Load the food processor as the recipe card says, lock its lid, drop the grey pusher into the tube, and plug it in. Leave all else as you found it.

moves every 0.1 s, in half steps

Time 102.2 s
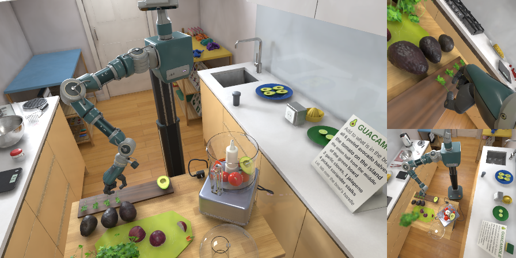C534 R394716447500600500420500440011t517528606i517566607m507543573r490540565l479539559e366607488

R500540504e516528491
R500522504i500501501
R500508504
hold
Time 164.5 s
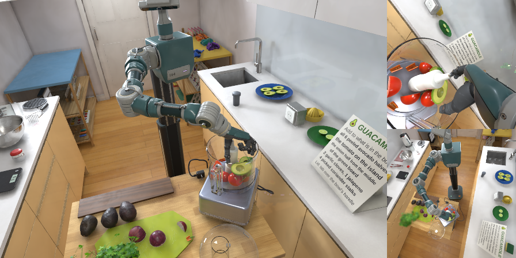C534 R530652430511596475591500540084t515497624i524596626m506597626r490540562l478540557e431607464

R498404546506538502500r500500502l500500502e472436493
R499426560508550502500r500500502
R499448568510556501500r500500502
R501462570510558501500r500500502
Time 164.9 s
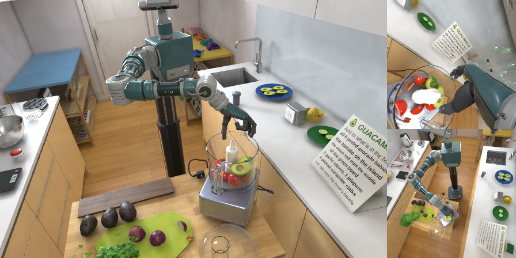C534 R529638442501598479600500504085t515497624i524597626m506597626r490540565l478540559e425594463

R501470568510556500500l501499501
R501476564510552498500
R499484552508542498500
R500490540506530500500
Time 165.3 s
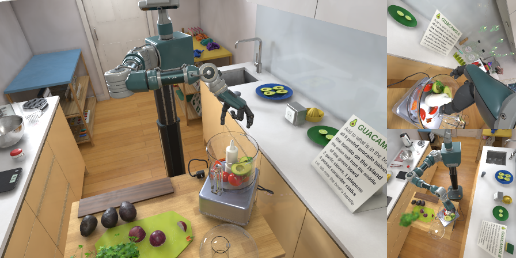C534 R529634454496599485595500470085t515497624i524597626m506597626r490540566l479539560e426588464

R501496526504518500500
R501498514502508500500
hold
hold
hold
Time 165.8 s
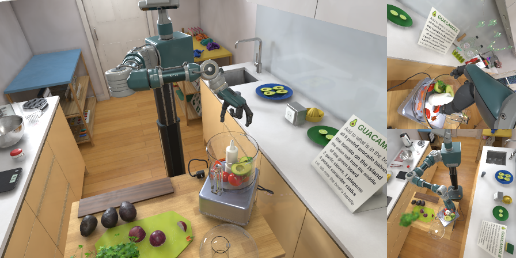C534 R529633456495599487594500465085t515497624i524597626m506597626r490540566l479539560e427587464

hold
B500500502
B500501507
B500503515
B500505523
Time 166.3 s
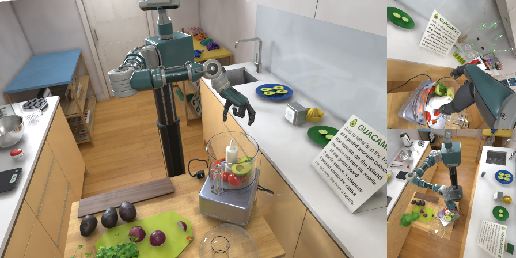C534 R533633459495599487595500468085t515497624i524597626m506597626r490540566l479539560e429587464

B500507530
B500509538
B500510545
B500511551
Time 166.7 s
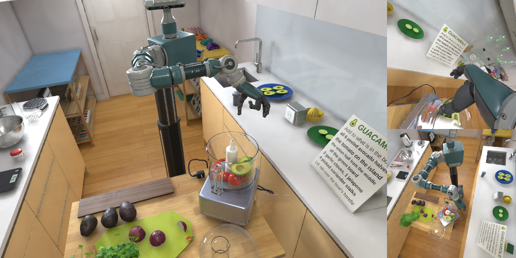C534 R551633472497599486598500479085t515497624i524597626m506597626r490540566l479539560e446587464

R500500504 B500512557
B500514563
B500515568
B500515572
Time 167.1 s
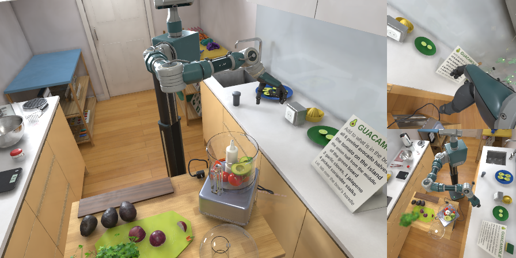C534 R575634496500599486600500498085t515497624i524597626m506597626r490540566l479539560e472587468

B499516576
B499517580
B499518582
B499518583
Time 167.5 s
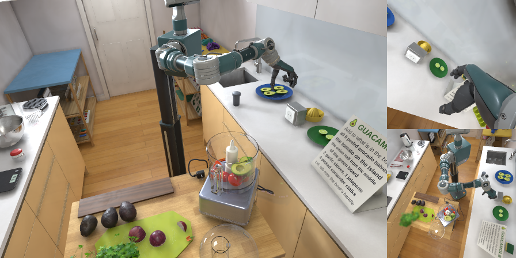C534 R598634532503599486598500522085t515497624i524597626m506597626r490540566l479539560e505587480

B499518584
B500518584
B500518584
B499518583
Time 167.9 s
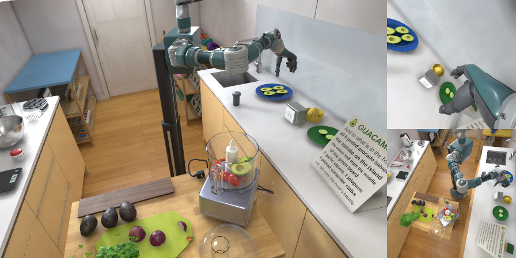C534 R612634575506599487589500546085t515497624i524597626m506597626r490540566l479539560e535587501

B499517581
B499516578
B500516574
B500515570
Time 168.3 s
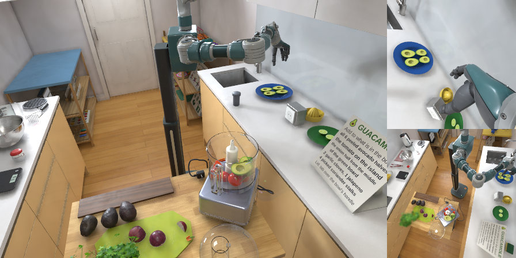C534 R616634611509599489578500563085t515497624i524597626m506597626r490540566l479539560e557587527

B500514565
B499513560
B500512554
B500510548
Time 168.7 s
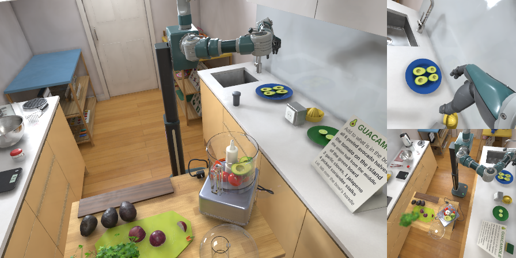C534 R612634647511599491564500577085t515497624i524597626m506597626r490540566l479539560e571587550

B500508541
B500507534
B500506527
B500504519
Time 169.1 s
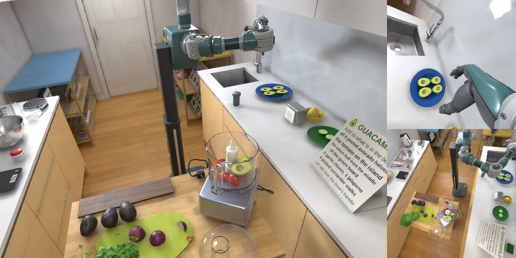C534 R607634663512599492556500583085t515497624i524597626m506597626r490540566l479539560e576587564

B500502511
hold
hold
hold
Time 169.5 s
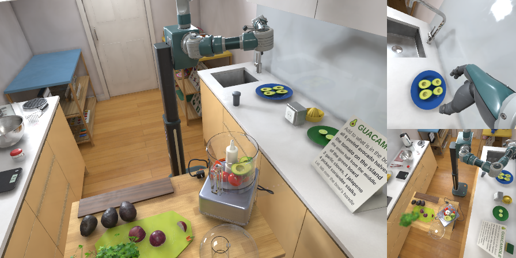C534 R607634665512599492555500584085t515497624i524597626m506597626r490540566l479539560e577587567

hold
hold
R497502503
R496512501e499514498
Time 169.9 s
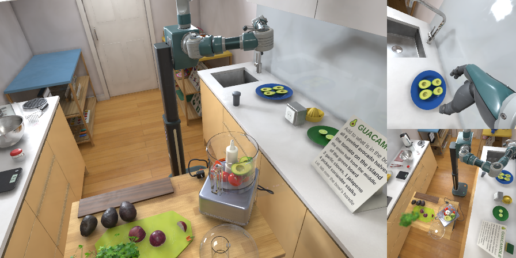C534 R607634665512599492555500584085t515497624i524597626m506597626r490540566l479539560e577587567

R498528501e499532498
R498542501e500546500
R496550501e500552500
R496550501e500550500
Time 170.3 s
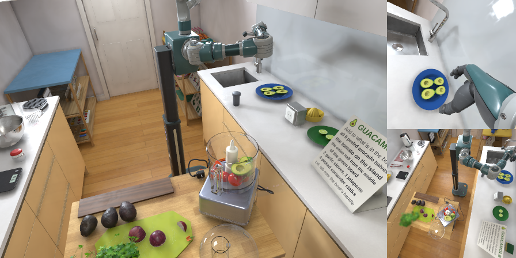C534 R607642665512599492555500584085t515497624i524597626m506597626r490540566l479539560e577596567

R496538501e500544500
R496522501e500528500
hold
hold
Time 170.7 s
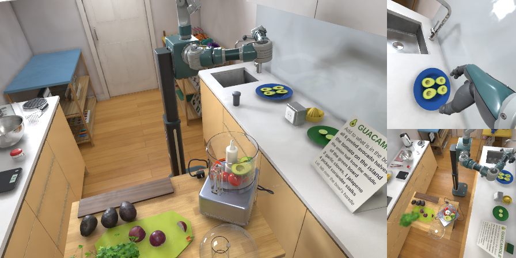C534 R607648665512599492555500584085t515497624i524597626m506597626r490540566l479539560e577602567

hold
hold
hold
E493502
E471508
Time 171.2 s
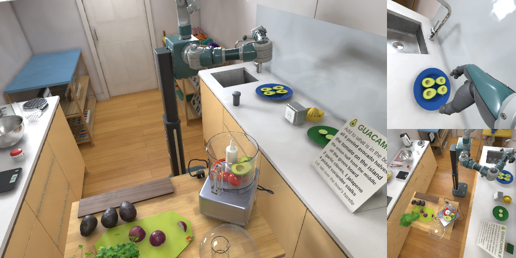C534 R607648665512599492555500584085t515497624i524597626m506597626r490540566l479539560e577602567

E443515
E421520
E419520
E439515
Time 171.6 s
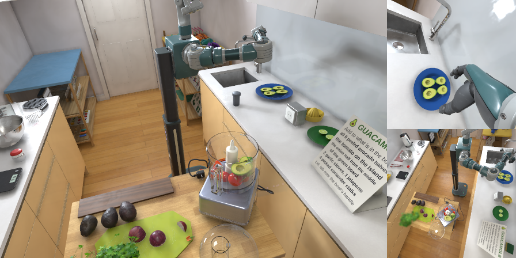C534 R607648665512599492555500584085t515497624i524597626m506597626r490540566l479539560e577602567

hold
hold
hold
hold
hold
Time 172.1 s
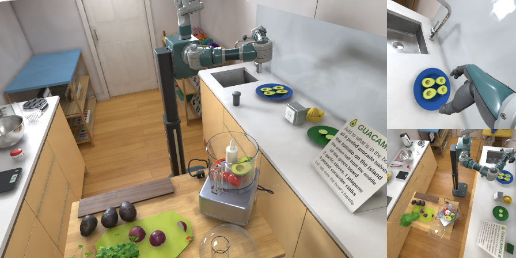C534 R607648665512599492555500584085t515497624i524597626m506597626r490540566l479539560e577602567

hold
R504516502501512502500t500498500i500502500m500502500
R512536503502524503500t500493499i500507499m500507499
R522558503504536505500t500492499i500507499m500508500
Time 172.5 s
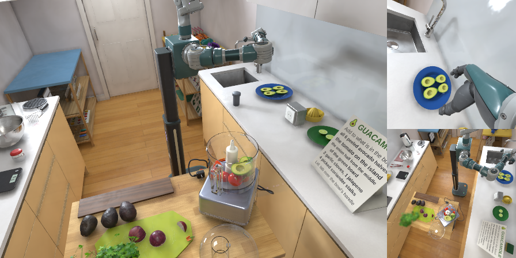C534 R609653665509599492564500576094t515492624i524602625m506601625r490540566l479539560e577604568

R528570503507546505500
R530578502507552505500m500502500
R530580502507554505500e503540533
R530582502508554504500e503540536
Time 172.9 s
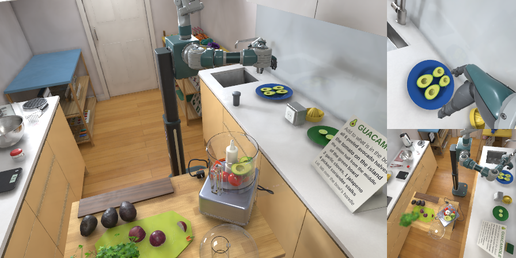C534 R616670665502600495589501546096t515489623i524605625m506605625r490540566l479539560e579612574

R530580502510552503500
R527580502507548502500
R521578501506540501500
R511562501504524499500
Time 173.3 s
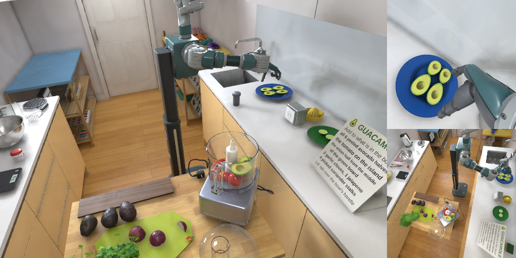C534 R622687665500600500599500516096t515489623i524605625m506605625r490540566l479539560e578622582

R503544500502510499500
R498522501
R498508501e501502507
R497500502500500500500e501498504
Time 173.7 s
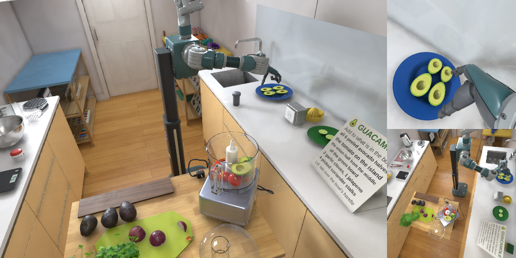C534 R622692665500600500599500513096t515489623i524605625m506605625r490540566l479539560e578626583

R496498501e500500500
Re500500500
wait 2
Ri499500500r500500501
Ri498501500m499501500r500498512l501499504
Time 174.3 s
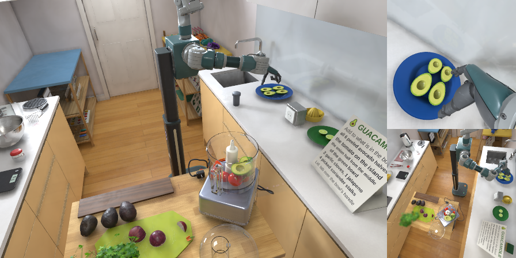C534 R622692665500600500599500513096t515489623i524605625m506605625r490540566l479539560e578625583

Rm498501500r498512541l501500525
Rt500499500i498501500m498501500r495544553l497524545
Rr497567537l491557539
Rr500548513l493558516
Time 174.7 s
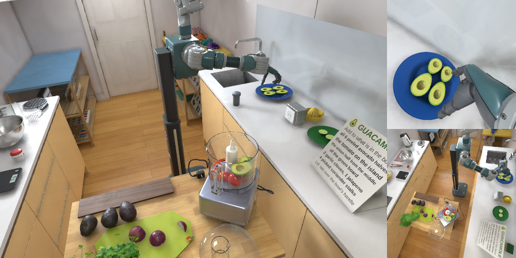C534 R622692665500600500599500513096t515488623i521605624m504606625r486581623l475564608e578625583

Rr502525499l496539495
Rr501509499l500514495
R498504501t500501500i500499500m500499500r500504499l500506497
R500530503
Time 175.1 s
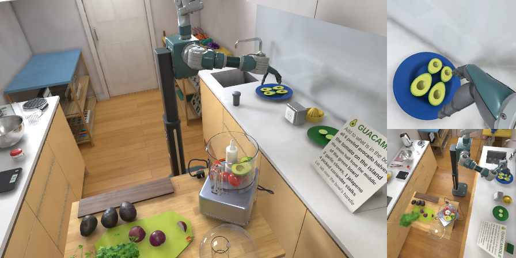C534 R622692665500600500599500513096t515488623i521605624m504606625r488606622l472602604e578625583

R501560504
R500576503e492538519
R500574503e491534517
R498560501
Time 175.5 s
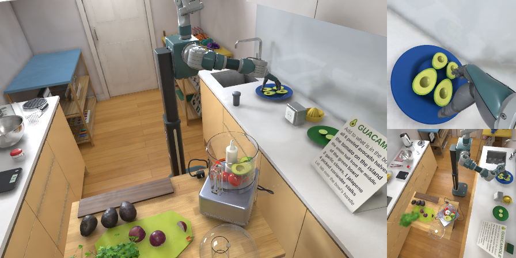C534 R623706666500600500599500513096t515489623i521604624m504605625r488606622l472603603e576632586

R496544501
R496522501
R497508500
R498504501
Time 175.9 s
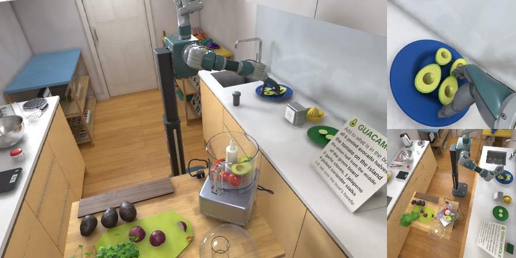C534 R623712666500600500599500513096t515489623i521604624m504604625r488606622l472603603e575636587

Rm500501500
hold
Rm500502500
hold
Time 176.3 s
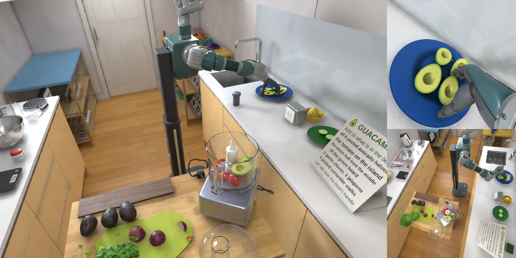C534 R623713666500600500599500513096t515489623i521604624m504604625r488606622l472603603e575636588

Rm499502500
Rt500501500
hold
hold
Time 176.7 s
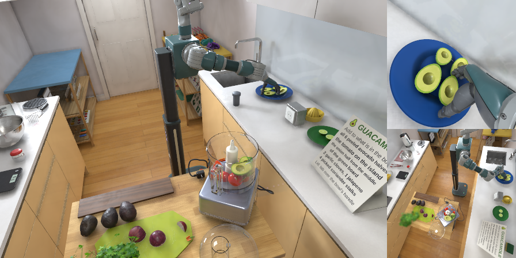C534 R623713666500600500599500513096t515489623i521604624m504606625r488606622l472603603e575636588

hold
hold
Rm501500500
Rt500503500
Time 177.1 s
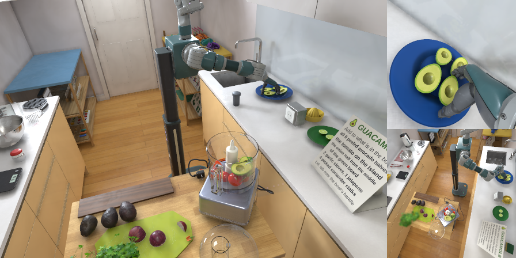C534 R623713666500600500599500513096t515489623i521604624m504606625r488606622l472603603e575636588

Rt500504500
hold
Rt500502501m500499500
hold
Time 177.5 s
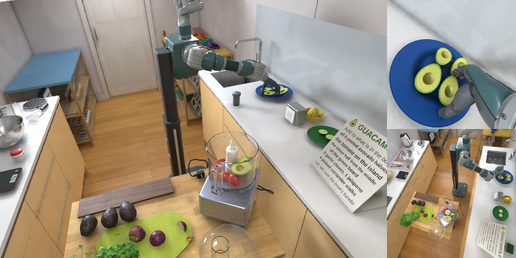C534 R623713666500600500599500513096t515492623i521604624m504605625r488606622l472603603e575636588

hold
hold
hold
hold
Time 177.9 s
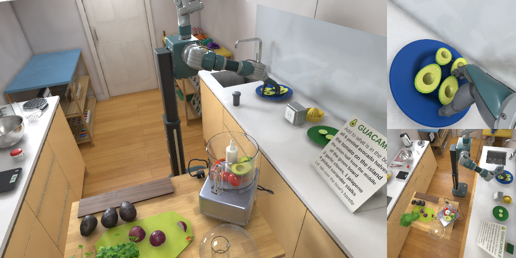C534 R623713666500600500599500513096t515493624i521604624m504605625r488606622l472603603e575636588

Rt501500500
hold
hold
hold
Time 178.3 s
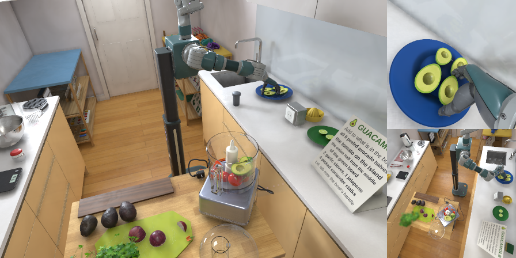C534 R623713666500600500599500513096t516493624i521604624m504605625r488606622l472603603e575636588

Rm499500501
hold
hold
Rm500501500
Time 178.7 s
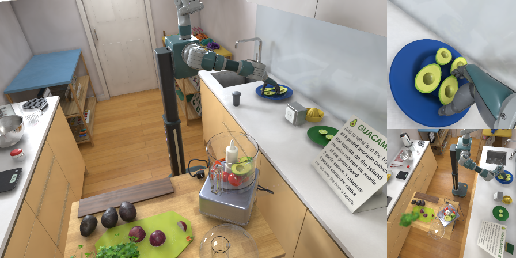C534 R623713666500600500599500513096t516493624i521604624m503604626r488606622l472603603e575636588

hold
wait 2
Rm501501499
Rm501502499
hold
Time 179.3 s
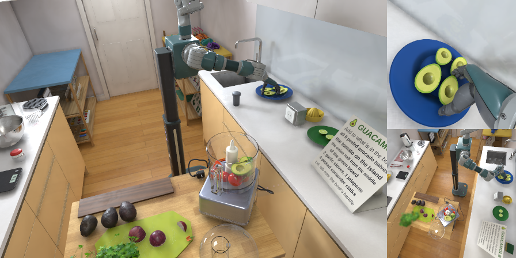C534 R623713666500600500599500513096t516493624i521604624m504605625r488606622l472603603e575636588

hold
hold
hold
hold
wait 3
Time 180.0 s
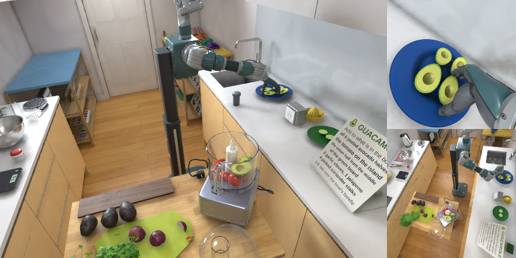C534 R623713666500600500599500513096t516493624i521604624m504606625r488606622l472603603e575636588

Rm499500500
hold
hold
Rt500503501i500498501m500498500r500499500l500499501
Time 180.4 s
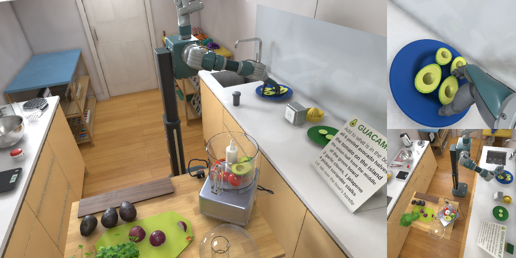C534 R623713666500600500599500513096t516493624i521604624m503605625r488606622l472603603e575636588

Rt499508501i500489501m501493500r500493500l500495503
Rt499507501i500486501m501487500r500488500l501491504
Rm500488500r500488500l501492504
Rt500501500i500504500m500494500r500495500l500499501
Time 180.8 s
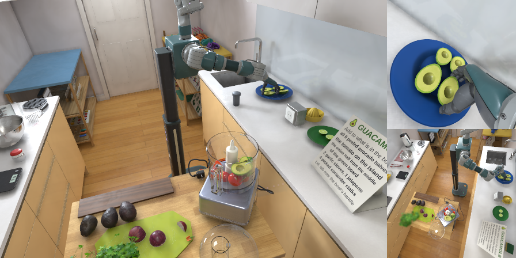C534 R623713666500600500599500513082t515496624i521594625m504592625r488593622l473594607e575636588

Rt500503500i500499500m500501500r500494500l500498501
Rt500510501i500494500m500500501l500496502
Rt500517502i500489501m500497501
Rt501520502i499490501m500496500
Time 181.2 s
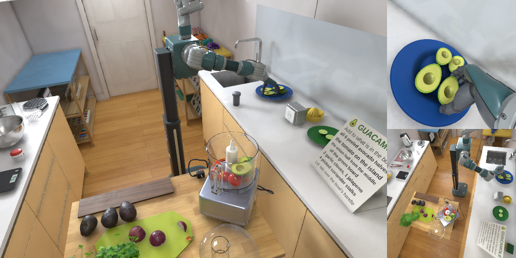C534 R623712666499600500599501513079t515499625i521593625m504592626r488588622l472590609e575636588

Rt501520501i499489501m500495500
Rt501518500i499488500r500499500l500499500
R498480497
R494450489500502497500
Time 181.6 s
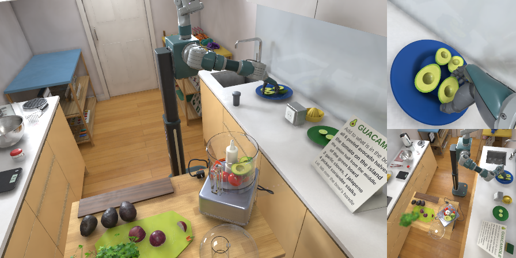C534 R623711666499600500599501513075t515501625i521592625m504591626r488588622l472589609e576635587

R486428460500510497500e511462453
R471428426500518500500e507460425
R462438397500524500500e499466406
R455452382501528502500e490470398
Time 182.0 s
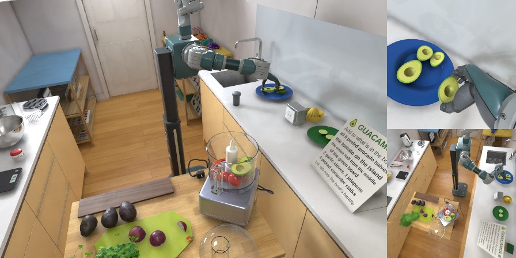C534 R617696648501600501600499499074t515502625i521592625m504591626r488588622l472589609e577628572

R453462376501530502500
R453462377500532500500t499514501
R453462377500532500500
R453460377501530502500e457476401
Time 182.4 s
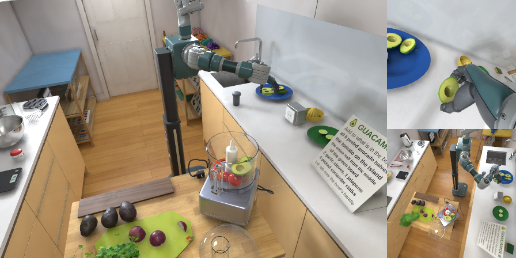C534 R607688622501600502597499476074t514502625i521592625m504591626r488588622l472589609e571624549

R453462377501530502500e449472400
R453462377500530500500e440474402
R454462375500530500500e428478404
R453462374500532500500e418478407
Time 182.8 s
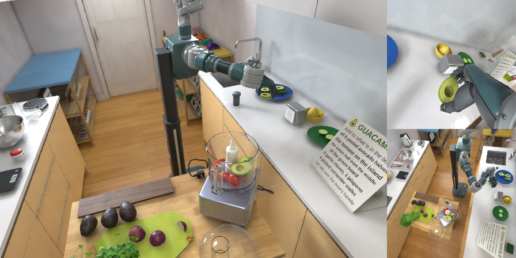C534 R597680595502600503589499455075t514502625i521592625m504591626r488588622l472589609e558618528

R452462375500532500500e408476410
R453460377500530500500
R454460375500530500500
R453460374500532500500
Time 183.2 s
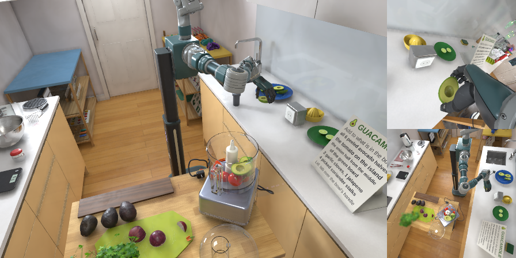C534 R587672568504600504577499436075t514502625i521592625m504591626r488588622l472589609e536613510

R452462375500532500500
R453460377500530500500
R454460378500530500500t502515500i500489501m500496499
R451460378500530500500e365496482
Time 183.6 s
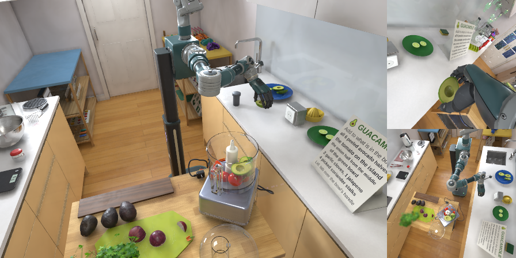C534 R577664542505600504560500420074t515502625i521592625m504591625r488588622l472589609e507610500

R451462378499530498500e370504494
R453462377499530498500
R453460377499532498500
R454460378499532498500
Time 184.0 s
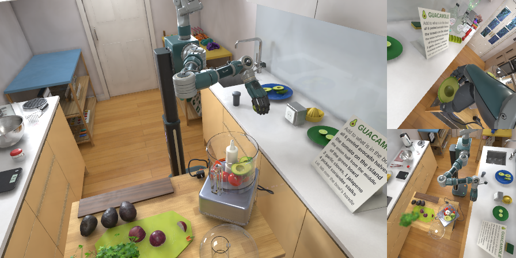C534 R567655515507600503541500409074t515502625i521592625m504591625r488588622l472589609e481610500

R455460380500530500500e424504517
R455460380500530500500e440508515
R455462380499530498500t500514500
R454462378499530498500
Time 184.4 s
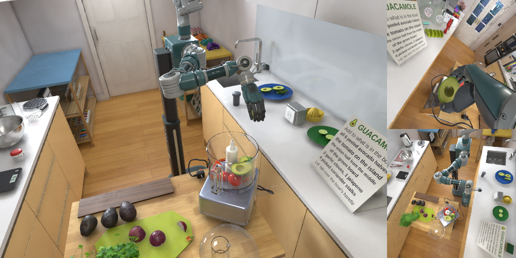C534 R558648492508600502522501403074t515502625i521592625m504591625r488588622l472589609e467611503

R455460380499532498500
R455460380499532498500
R455462380497530500500
R457462381497530500500e506492498
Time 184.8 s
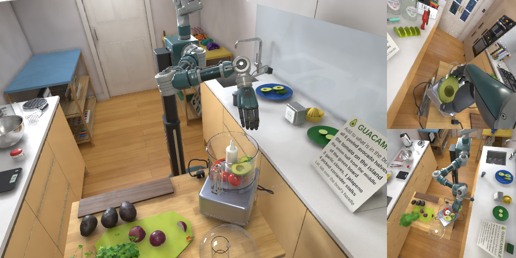C534 R546639462509600500497501400074t515502625i521592625m504591625r488588622l472589609e463608505

R459462387498530497500e518496493
R463464396499526498500
R471472418497522500500
R482482445497516500500
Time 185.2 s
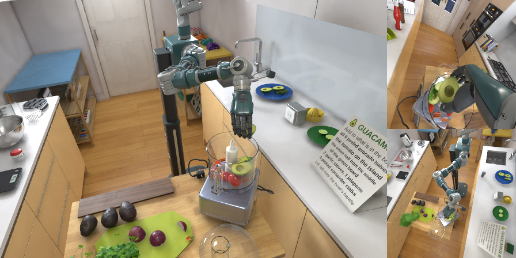C534 R539633442510599499480501402074t515502625i521592625m504591625r488588622l472589609e466606503

R493488472497508500500
R498494491
hold
R502498503
